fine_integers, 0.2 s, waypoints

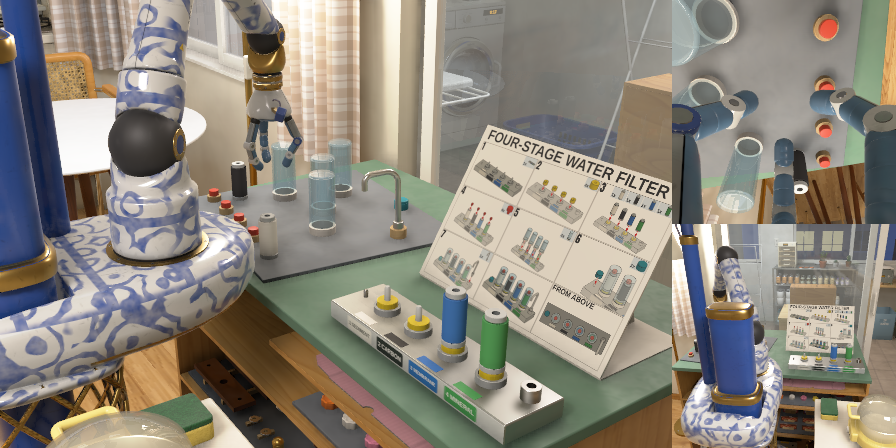R 408 255 155, -1 -1 -100, -72 70 0, 48, tips 0 -32 146, 28 16 146, -27 16 147. Base. Camera -338 -1121 659, 51 77 -38, 83 -55 -1
40789,25512,15514,12159,-28784,115,4769,0,-3182,14635,2781,1602,14647,-2741,1576,14685,0,0,0

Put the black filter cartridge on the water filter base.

41245,31187,15352,13935,-28065,69,4834,0,-3190,14634,2780,1611,14644,-2771,1611,14679,0,-19,0
